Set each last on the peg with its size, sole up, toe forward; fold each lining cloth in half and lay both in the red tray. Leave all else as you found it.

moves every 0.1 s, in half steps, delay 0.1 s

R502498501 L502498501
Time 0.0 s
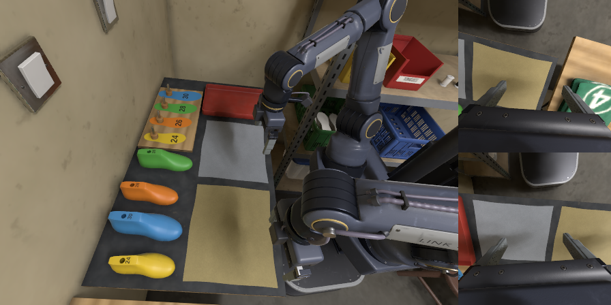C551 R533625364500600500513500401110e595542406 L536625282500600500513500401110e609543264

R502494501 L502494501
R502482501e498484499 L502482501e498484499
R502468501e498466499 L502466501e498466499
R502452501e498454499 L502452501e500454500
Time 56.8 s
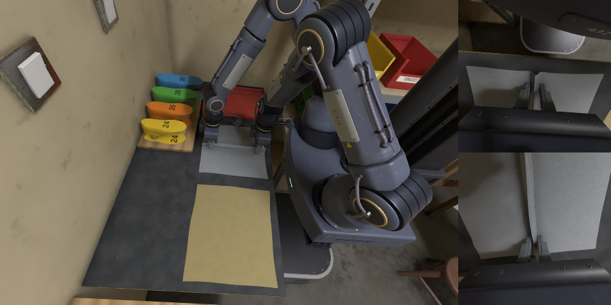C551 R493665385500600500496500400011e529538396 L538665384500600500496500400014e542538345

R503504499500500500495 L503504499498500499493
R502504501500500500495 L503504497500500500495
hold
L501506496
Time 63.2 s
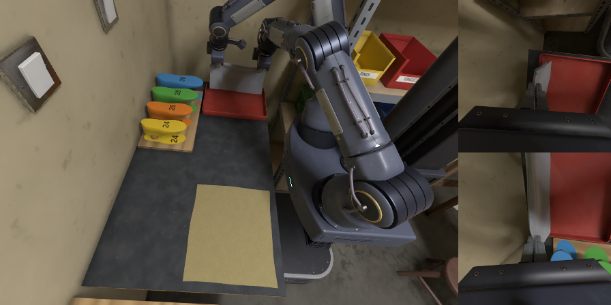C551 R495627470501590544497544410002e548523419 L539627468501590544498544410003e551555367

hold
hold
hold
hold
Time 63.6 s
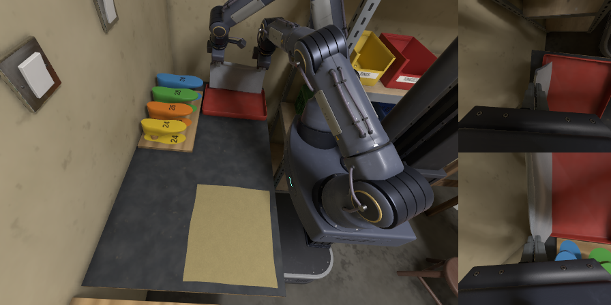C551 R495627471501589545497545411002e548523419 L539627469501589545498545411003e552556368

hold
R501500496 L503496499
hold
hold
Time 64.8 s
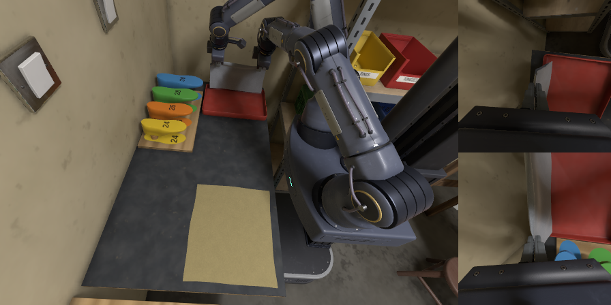C551 R495627471501589545497545411002e548524419 L539627469501589545498545411003e552556368

R503502497 L501502496
R504518495 L502518494
R502538492 L502538492502500501500
R502550488 L502550486
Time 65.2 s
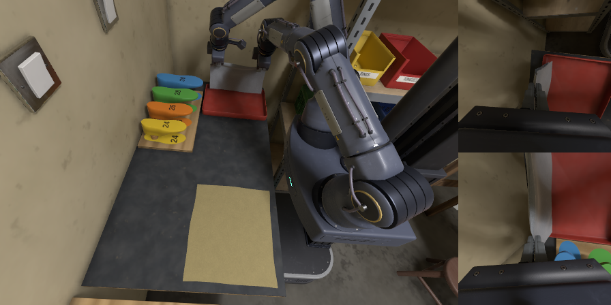C551 R495629470501589545497545411002e547524419 L539629469501589545498545411003e552557368

R502550482502502501500 L503552478e482508492
R502546473 L503546471
R501546465 L503546465
R499542462 L501542463
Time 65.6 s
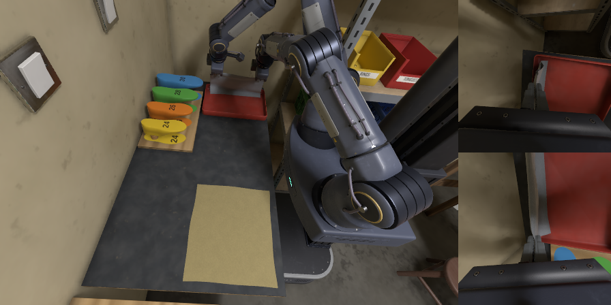C551 R495639467502589546497546411002e540529416 L540640465501589545497545411003e548558367

R502542461 L501542458
R501540458 L501540458
R501540456 L501540458
R501536456 L499538456
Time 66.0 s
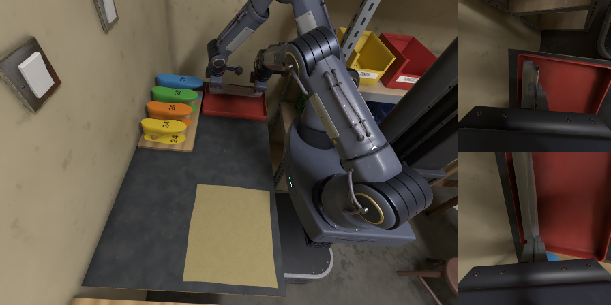C551 R494649459502589546496546411002e534533410 L539649458501589545497545411003e546556364

R501534456 L499534456
R500532452 L500534452500502500500
R500530452 L500530452
R500526454 L500526452
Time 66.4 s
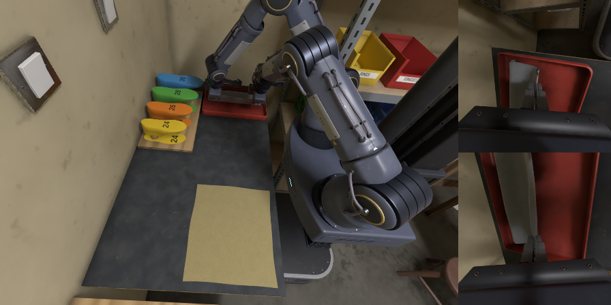C551 R494656450502589546497546411002e529537403 L539657449502589545497545411003e543555361

R500522460500500500520 L500522460500500500520
R502512473 L502514473
L501504490
hold
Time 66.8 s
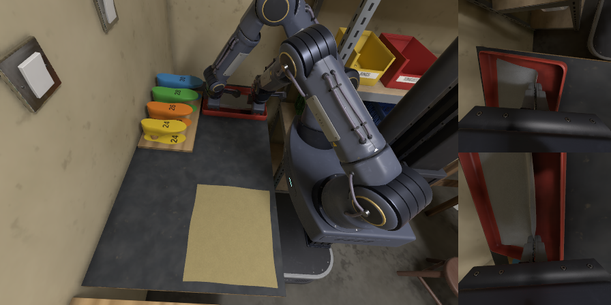C551 R494661442502589546496546411002e526540397 L539661441502589546497546411003e541554359

hold
R501498498
R501496496498500499500 L503496497
R500480485494500500500 L502480486496500501500
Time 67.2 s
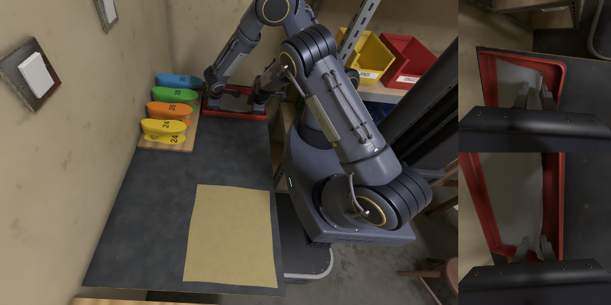C551 R494661442502589546496546411022e526540397 L539662440502589545497545411023e541554359

R500460473489500501500 L502462473489500501500
R500448460487500500500 L500448460487500502500
R501452450485498500540 L500452452485500502540
R500462435487500500540 L500462433485500500540
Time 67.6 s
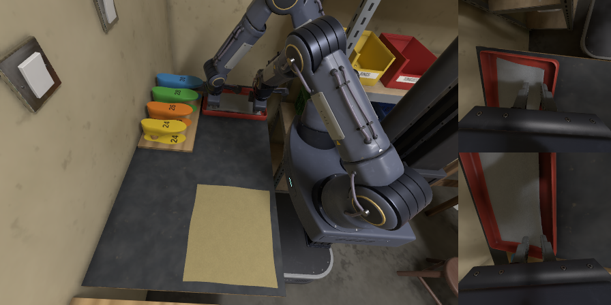C551 R494655437502592540497540408022e532534401 L539655436501592540497540408023e543547355

R499474416487500500540 L499474416487500500540
R501486398489500501540 L499486397489500501540
R503494392491500501540 L501494391489500501532e493460443
R502496387491500501530 L502498387490500499500
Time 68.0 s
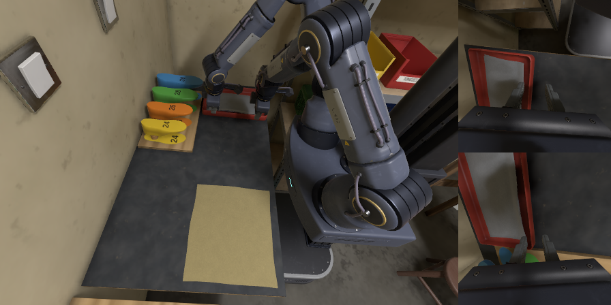C551 R493649421501595531497531405036e538529400 L538649419501595532496532405048e544538346

R501498385490500499500 L501498385492500500500
R499498389490500499500 L502498387491500501500
R501498385492500500500 L502498385489500501500
R502496387491500501500 L502498387490500499500
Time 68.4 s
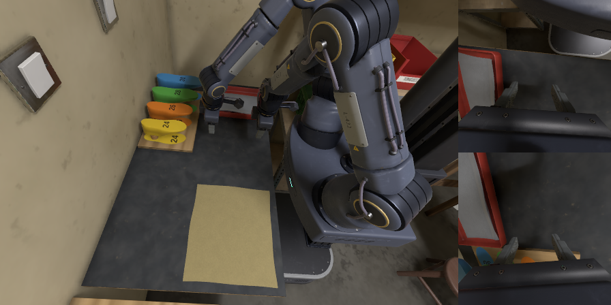C551 R493649397501597525497525403066e539529391 L538649396501597526496526403066e544530333

R502498387489500501500 L500498387492500500500
R499498389489500501500 L499498389491500501500
R500498387492500500500 L501498389489500501500
R502496387492500500500 L502498387490500499500
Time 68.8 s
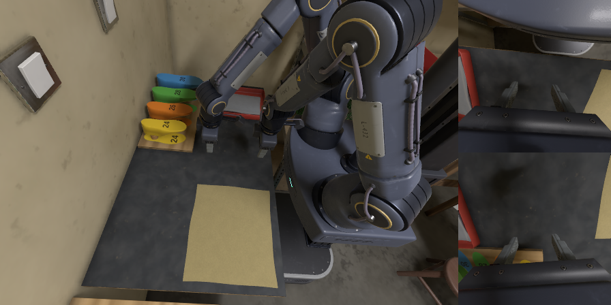C551 R493649374501598519497519402066e539531383 L538649372500598520496520402066e545524320

R501496389491500501500 L502498387490500499500e508486429
R500498387489500501500 L500498387489500501500e512488428
R501498389489500501500 L501498391489500501500
R502498387489500501500 L500498387489500501500
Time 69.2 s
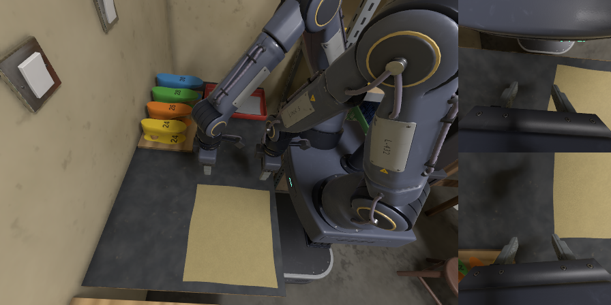C551 R492648350501599513497513401066e539535373 L538648348500599513496513401066e547521306

R501496389491500501500 L501498389491500501500
R500498387492500500500 L502498387491500501500
R501498391491500501500 L501498389490500499500
R501506391489500501500 L501504391490498499500
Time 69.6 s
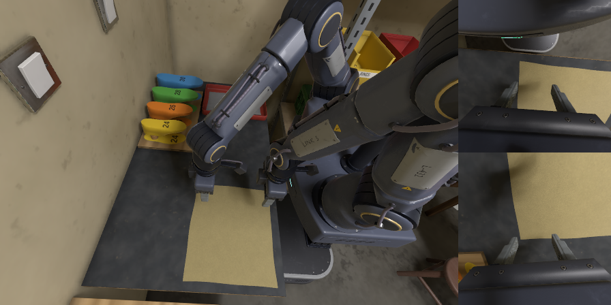C551 R492648326501600507496507400066e539541363 L537648325500600507496507400066e553519291

R500514399489500501500 L500514399489498501500
R500530433 L501530431
R501538469 L499540468
R500530492 L499528491
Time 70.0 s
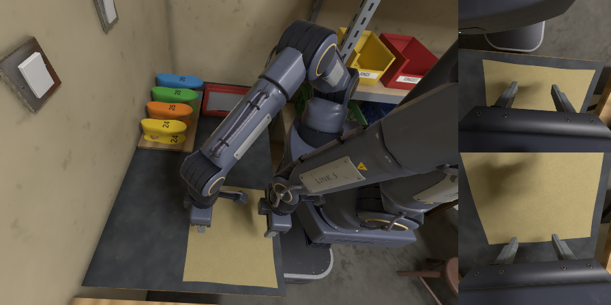C551 R492651306501600501496501400066e538551354 L537652305500600502497502400066e555519284

hold
R502498501
L502500501
L502500501
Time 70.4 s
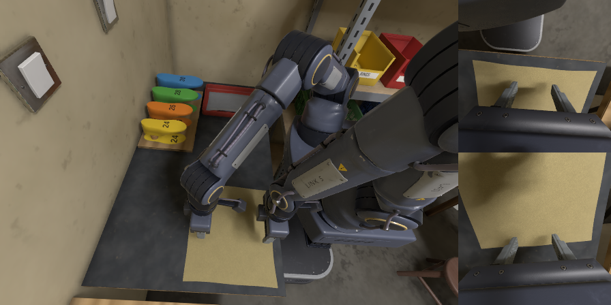C551 R492655305500600501496501400066e537553352 L537655303500600501497501400066e550521287

hold
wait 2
R501498504 L501498503
R500498506 L501500504
hold
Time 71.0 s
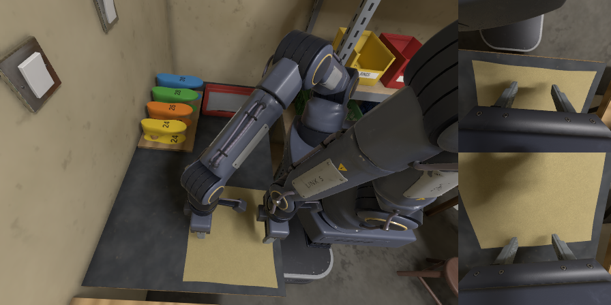C551 R492655305500600501496501400066e537553352 L537655303500600501497501400066e550521287

hold
hold
R501516503 L501514503498502499500
R501532503 L499530502
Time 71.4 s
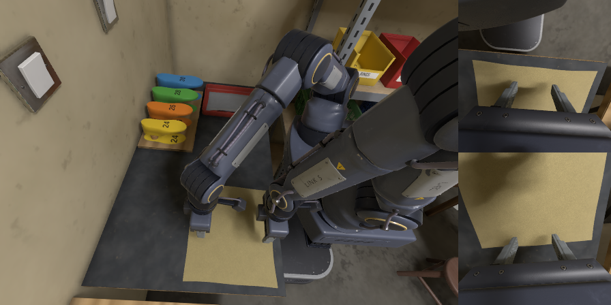C551 R492655305500600501496501400066e537553353 L537655304500600501497501400066e549521287

R499540502497500501500 L497538503
R499536502 L499534502
R501528503 L501526503
R502518501 L501516503
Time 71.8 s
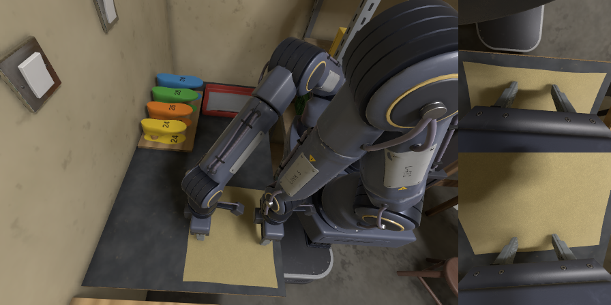C551 R491662306500600500496500400066e535557351 L536663304500600500496500400066e539526299

R502508501 L501508503
L502502501
hold
hold
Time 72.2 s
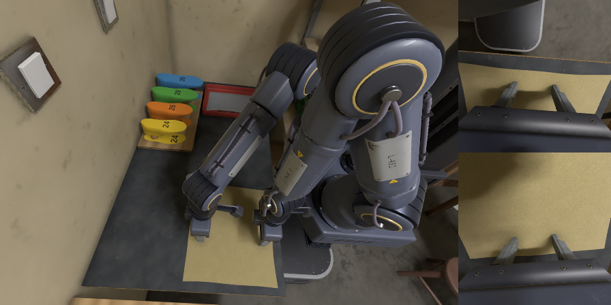C551 R491665306500600500496500400066e535559351 L536665304500600500496500400066e536528304

hold
R502500501 L501502503
R502504501 L501504503
R501506503 L502504501
R501508503
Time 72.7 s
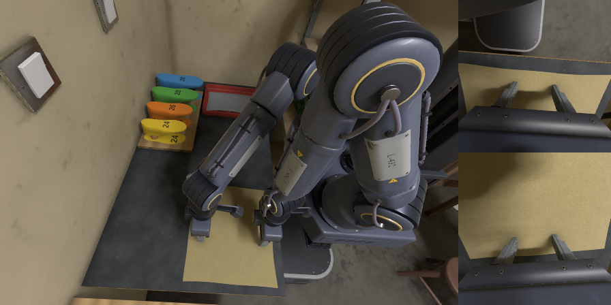C551 R491665306500600500496500400066e535559351 L536665304500600500496500400066e536528305

hold
R501506503500500500490 L502504501498502499490
R501506503500500500490 L502504501498502499490
R502506501500500500490 L502502501500500500490
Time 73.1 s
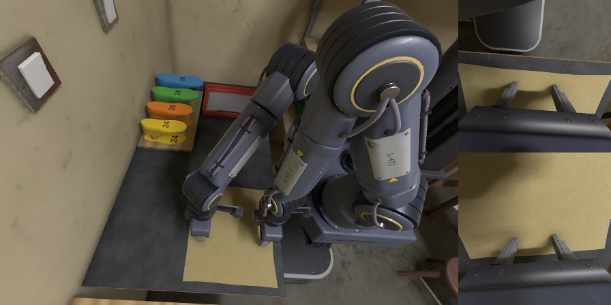C551 R491665306500600500496500400066e534559351 L536665304500600500496500400066e536528305

L500502500500498500490
R501504503500500500490 L500502500498500499490
R501504503500500500490 L502502501498500499490
R501506503500500500490 L502502501500500500490
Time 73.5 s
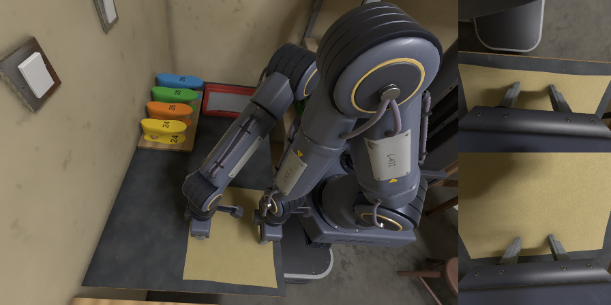C551 R491665305500600500496500400053e534559351 L536665304500600500495500400056e536528305

R501506503500500500490
R501506503500500500490 L501502498500500500490
R501504503500500500490 L500502500500500500490
R502506501500500500490 L500504500498500499490
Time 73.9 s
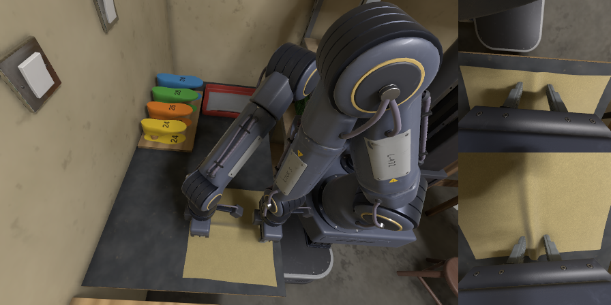C551 R491665306500600500496500400034e534559351 L536665304500600500495500400046e536528304

R502506501500500500490
R502506501500500500490 L500502500
R501506503500500500490 L501502498500500500490
R503506503500500500492 L501502498499500502490
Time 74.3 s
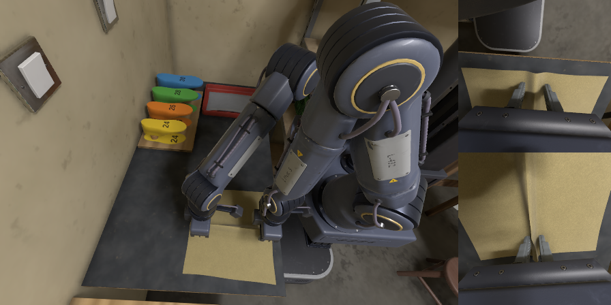C551 R491665305500600500496500400016e534559351 L536665304501600500495500400037e536528304

R503504503500500500495 L502502501499500502490
L502502501498500499490
R502506501 L502504501498500499491
L502502501500500500492
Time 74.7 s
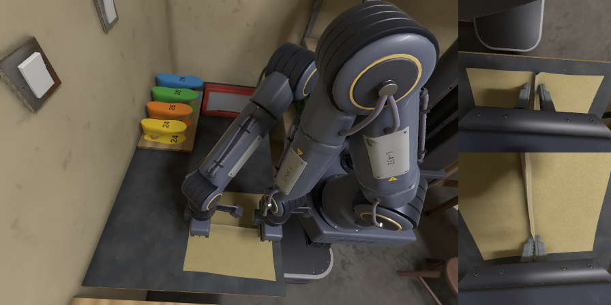C551 R491665306500600500496500400002e534559351 L536665304500600500495500400017e536528306

L502502501500500500495
hold
L500504500
hold
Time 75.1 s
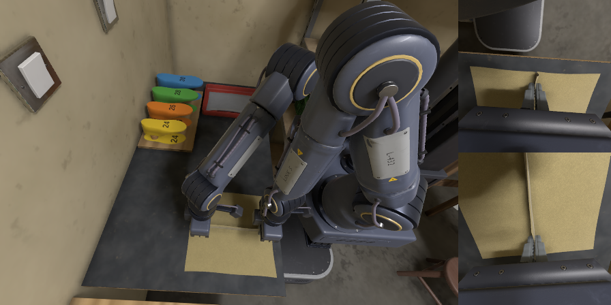C551 R491665306500600500496500400002e534559351 L536665304500600500495500400002e536528306

L500502500
hold
hold
hold
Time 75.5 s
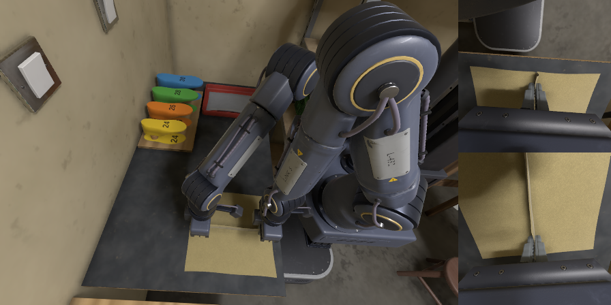C551 R491665306500600500496500400002e534559351 L536665304500600500495500400002e536528305

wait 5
L502504501
hold
L502502501
hold
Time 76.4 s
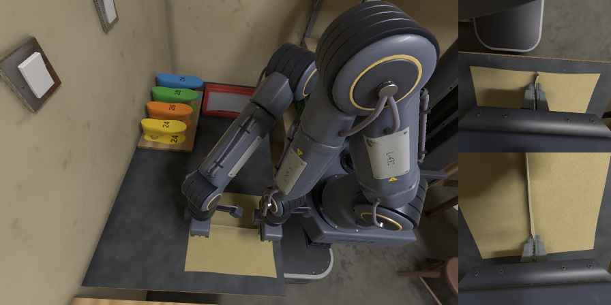C551 R491665306500600500496500400002e534559351 L536665304500600500495500400002e536528306

hold
hold
hold
hold
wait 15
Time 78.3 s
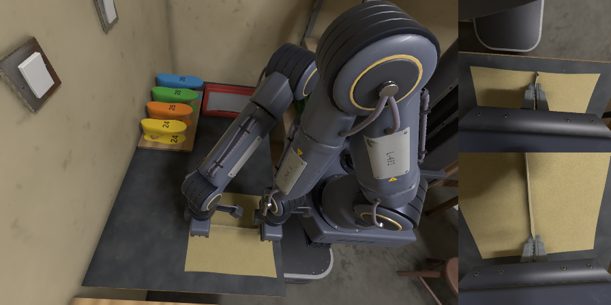C551 R491665306500600500496500400002e534559351 L536665304500600500495500400002e536528306

R504478501 L502476501
R503450503 L500448500500498500500
R502420501 L501422498
R503410503 L502410501
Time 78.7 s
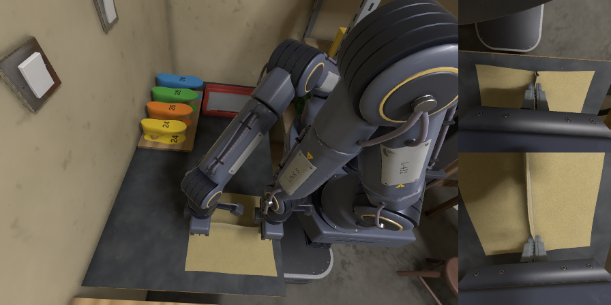C551 R491661306500600500496500400002e535556352 L536660304500600500496500400002e542524295

R501406504 L501406503
R503412511 L501410511
R501422536502500501500 L501422538503500499500
R502436566504500499500 L502438568506500500500
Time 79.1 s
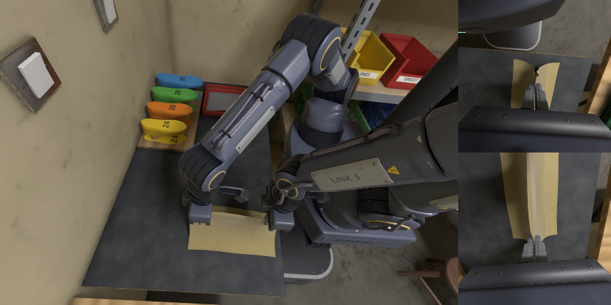C551 R491642306500600500496500400002e539546356 L536641304500600500496500400002e568516278

R502458593506500500500 L500460594507500498500
R503478610509500499500 L501480609509500499500
R503490616509500499500 L503490618509500499500
R501492616508500500500 L503492618508498500500
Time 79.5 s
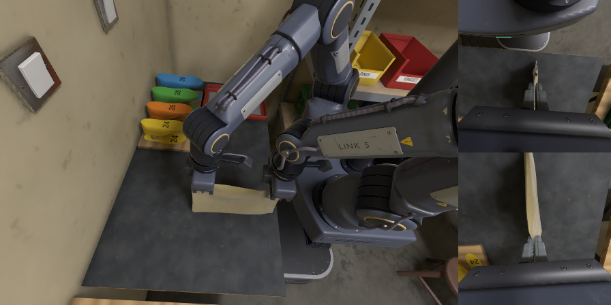C551 R492633323500600504496504400002e542535367 L536632321500600504496504400002e570515280

R504490614508500500500 L503492618508498500500
R503490616509500499500 L503492618510500501500
R503490618511500499500 L502490620511500499500
R504492614510500501500 L501490616511500499500
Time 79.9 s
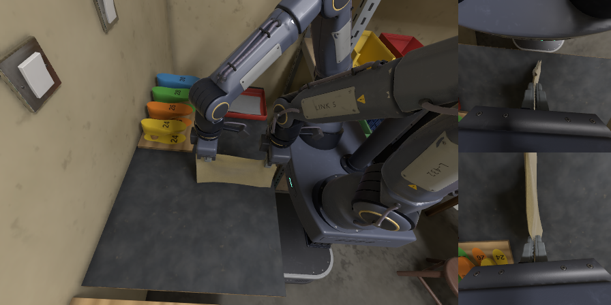C551 R492631348500600509497509401002e545528379 L537631346500600510497510401002e560516291

R504490614508500500500 L503492618510500501500
R503490618509500499500 L503492618510500501500
R504490614509500499500 L503490616508500500500
R504492614511500499500 L502490614509500499500
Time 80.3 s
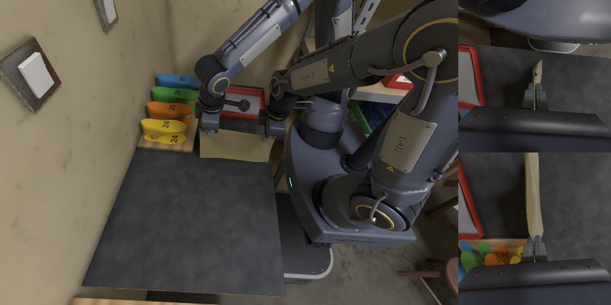C551 R493629372500599515497515401002e548523391 L537629370500599516497516401002e554518306

R503490612510500501500 L502492614511500499500
R502490614508500500500 L502492614510500501500
R504490614508500500500 L503490616510498501500
R504490613509500499500 L503490612510498501500
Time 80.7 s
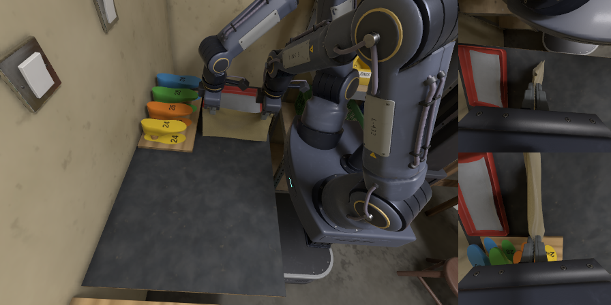C551 R493627396500598521497521402002e551520401 L537627395501598522497522402002e550522321

R503490612511500499500 L501490611510500501500
R502490614511500499500 L502490614510500501500e489538570
R503494604510498501500 L502494606510500501500
R504494602510500501500 L502496601511500499500
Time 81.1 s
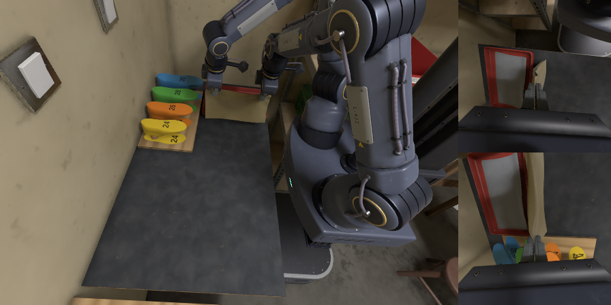C551 R494626420501596527497527404002e553519409 L538625419501596528498528404002e549528336

R503498589509500499500 L503498589511500499500
R502498580508500500500 L503498578508500500500
R503500572510500501500 L503500572508500500500
R504502575510500501500 L502502574510500501500
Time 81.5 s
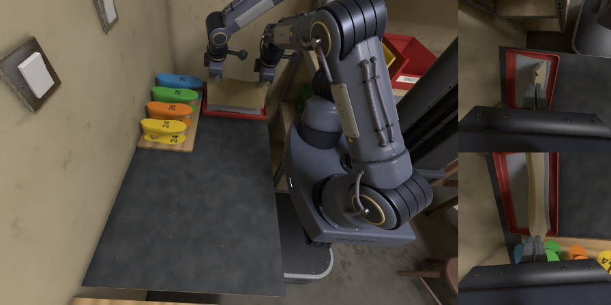C551 R494626440501594533498533406002e554520415 L538625438501594533498533406002e548536348

R503504572510500501500 L502504574510500501500
R503502572509500499500 L501502571510500501500
R503502572509500499500 L503502572510500501500
R503502572510500501500 L503502572511500499500
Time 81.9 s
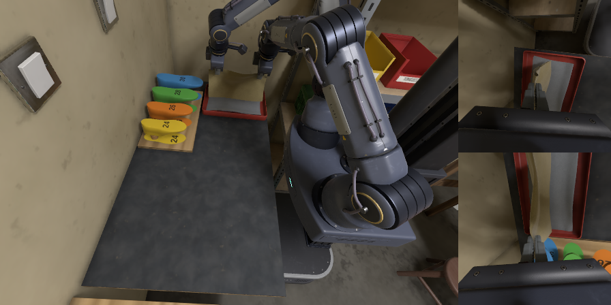C551 R494626456501592539498539408002e552521418 L538626454501592539498539408002e550545358

R502502566510500501500 L504504566511500499500
R502502553508500500500 L502502553508500500500
R503500530 L501500532
R503498509
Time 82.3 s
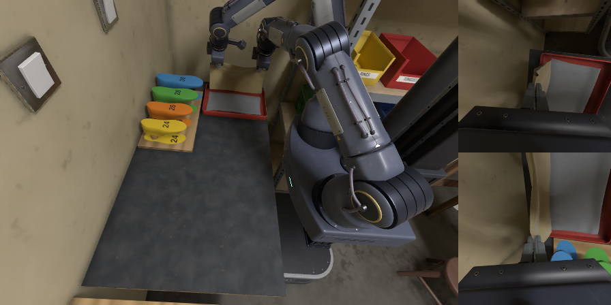C551 R494628470501590545498545410002e549524421 L539627468502590544498544410002e552555367

R503496499
hold
hold
hold
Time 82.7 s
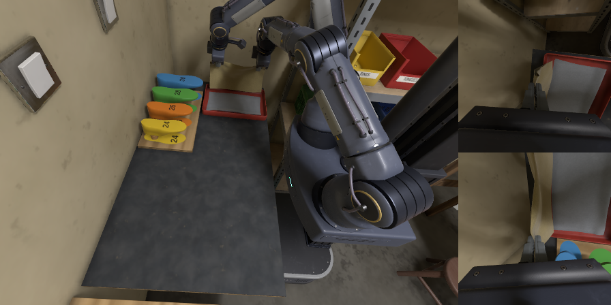C551 R495627471501589545498545411002e549524421 L539627470501589545498545411002e552557368

R501498496 L503498497
R502498494 L502498494
R502498494
L501498496
